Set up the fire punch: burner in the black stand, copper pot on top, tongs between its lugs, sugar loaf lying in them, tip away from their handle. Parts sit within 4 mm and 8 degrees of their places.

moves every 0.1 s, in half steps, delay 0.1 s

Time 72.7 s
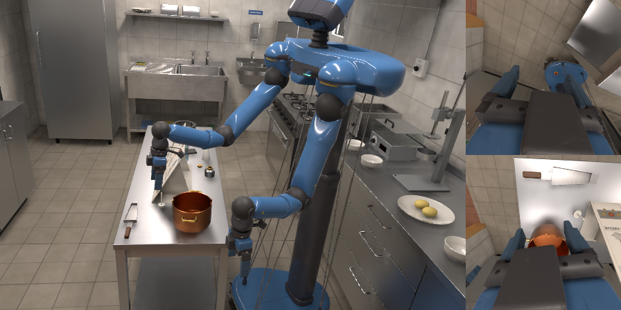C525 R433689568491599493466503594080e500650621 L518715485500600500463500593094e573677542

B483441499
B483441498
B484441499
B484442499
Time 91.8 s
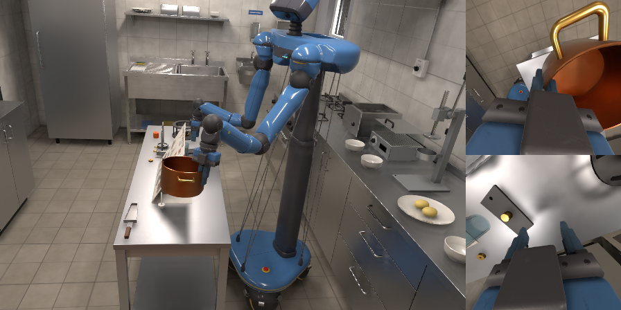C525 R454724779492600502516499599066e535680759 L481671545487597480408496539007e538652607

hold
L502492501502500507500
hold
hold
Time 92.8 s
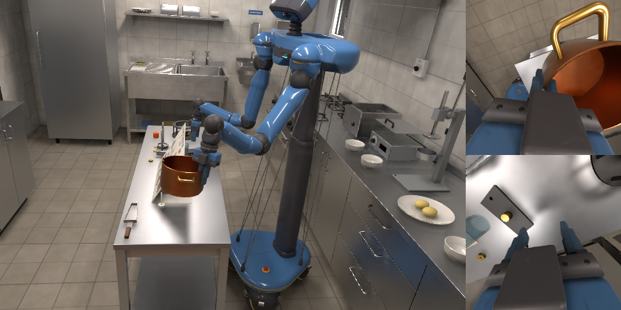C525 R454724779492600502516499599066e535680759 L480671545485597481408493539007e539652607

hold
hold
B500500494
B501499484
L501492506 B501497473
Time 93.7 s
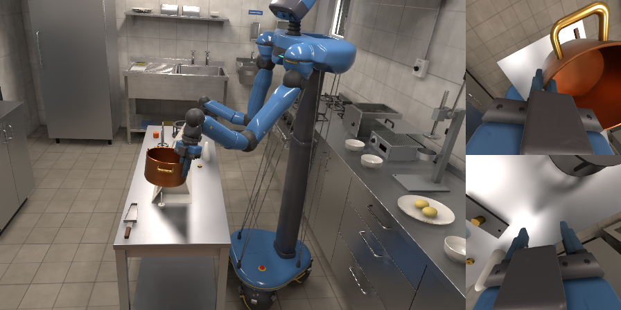C525 R462724795493600503528499596066e539680766 L461671559483597483413493549007e526652614

B502493431
B502492426
B502492423
B501492422
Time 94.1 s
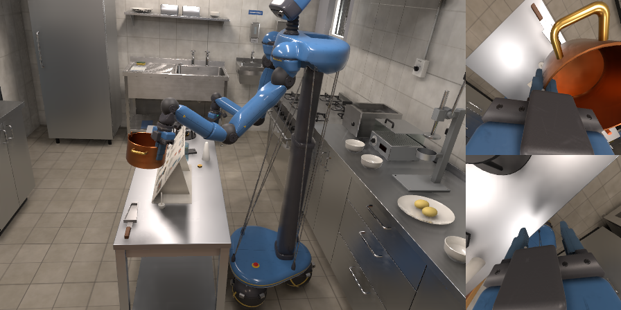C525 R483724825494600505550499587066e550680777 L426671597479597488427493569007e505652632

B502493424
B502492426
B502493430
B501493436
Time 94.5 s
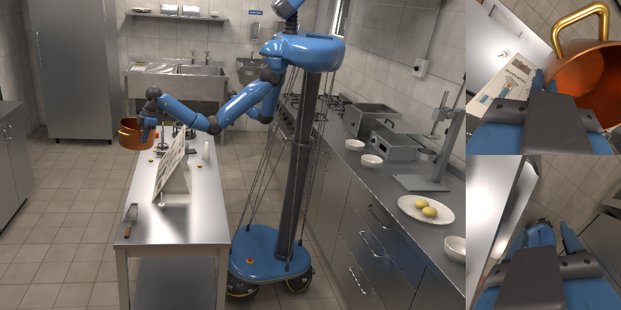C525 R510724849495600506568499573066e564680786 L402671640477597493445493583007e487652656

B501494443
B501495452
B501497462
B501498472
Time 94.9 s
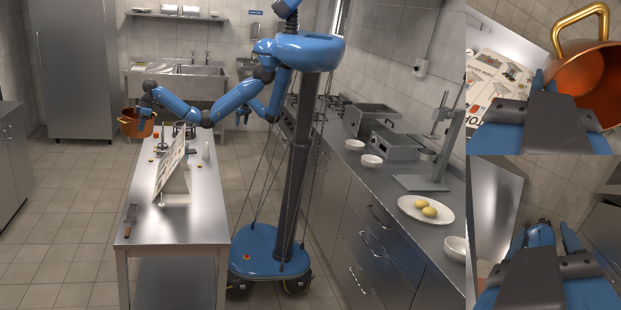C525 R532724862496600507579499561066e577680791 L392671673476597496460494591007e477652676

L503494497505500504500 B500498483
B500499493
L501492498503500503500 B499500492
B498500482
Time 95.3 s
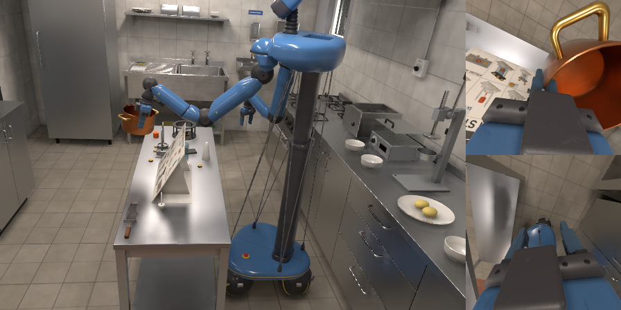C525 R539724864496600507582499557066e581680792 L390671682475597497464493593007e475653683

B497500470
R503500503499500502500 B496500460
B494499449
B493499441
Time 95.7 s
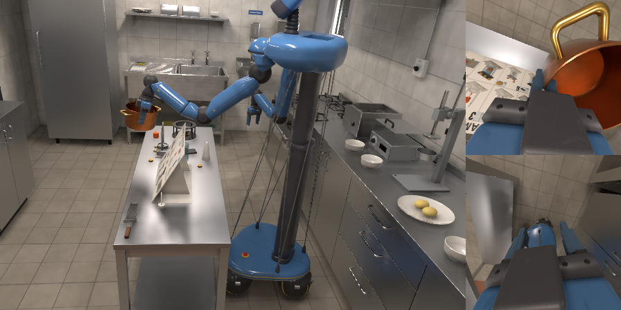C525 R552723866497600507587499550066e588680791 L388671697475597499472494596007e473652692

B492500434
L506492499 B492500429
B491500424
B491500423
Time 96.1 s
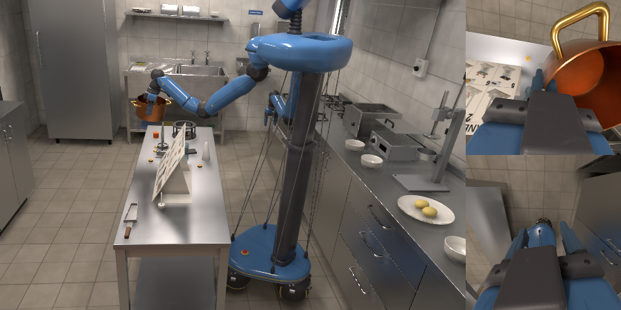C525 R588724868498600508596500529066e604680788 L391671740476597504494494600007e472652713

B491500423
L503490500506500499500 B492500426
B492500430
B493499434
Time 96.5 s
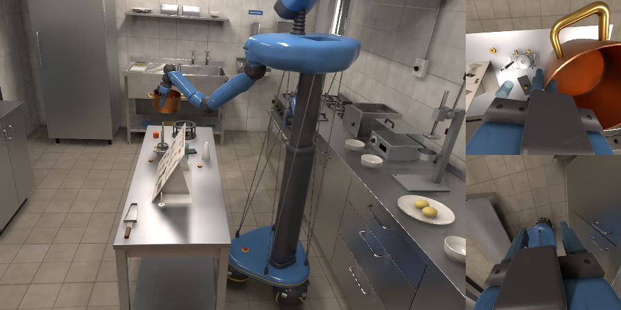C525 R625724861500600508600500507066e622680779 L403671782478597510517494598007e476652737

B494499442
B494500451
B495500461
B497500472
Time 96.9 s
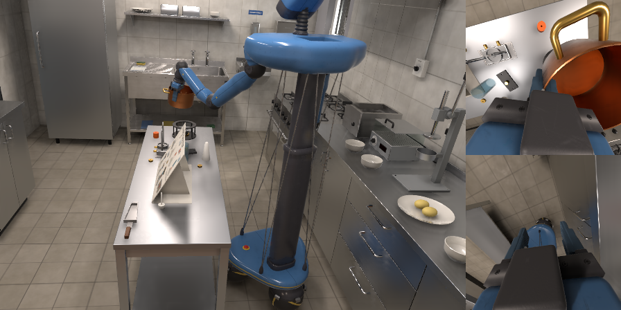C525 R650724851501600508599500490066e634680770 L418671810480597513533494594007e483652754

L501494498506500499500 B498500483
hold
L501494498
hold
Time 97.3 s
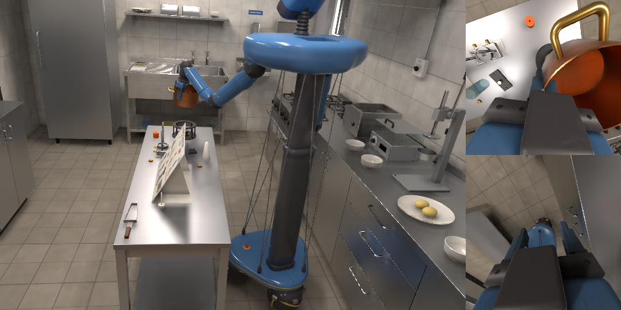C525 R656724848501600508599500485066e638680766 L423671817480597515537494593007e486652760

hold
hold
L503518497501502496500
L499546494496504492500
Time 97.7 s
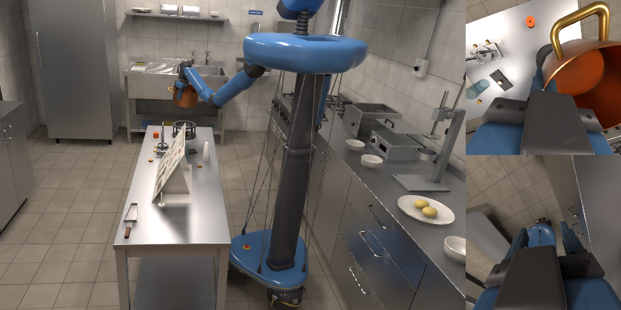C525 R656724848502600508599500485066e637680766 L423672816480597515537494592007e486652759

L497572495493506489500
L494582495495506491500
L497586495496506489500
L498580496498506490500
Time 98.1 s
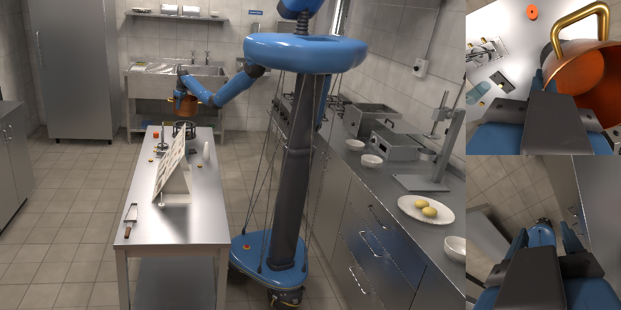C525 R656724848502600508599500486066e638680766 L421690815487599507541499591007e486653759

L500560497
L501540498
L503516500
hold
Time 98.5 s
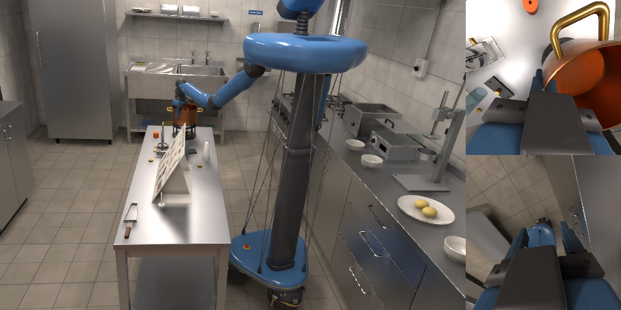C525 R656724848502600508599500486066e637680766 L421703815490599505542500591007e486653758

hold
L501492498503500497500
hold
L503492500
L503494500
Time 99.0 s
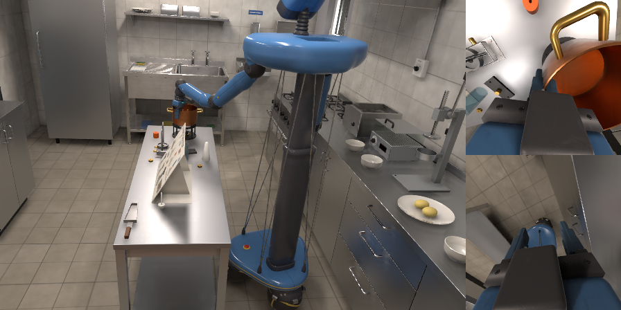C525 R656724848502600508599500486066e637680766 L421704815490599504543500590007e485653758

L503502500
L503510500507500498500
L503512500
L503510500504500498500
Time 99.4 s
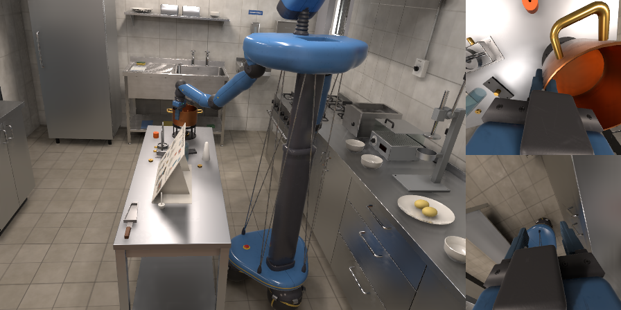C525 R656724848502600508599500485066e637680766 L421706815490599505543500590007e486654758

L503506500501500498500
L501506498496500502521
L501502498
L503504497
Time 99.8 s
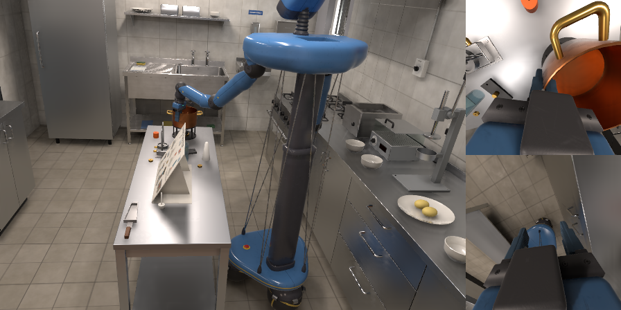C525 R656723848502600508599500486066e637680766 L421708815490599504543501590007e486653758

hold
hold
hold
hold
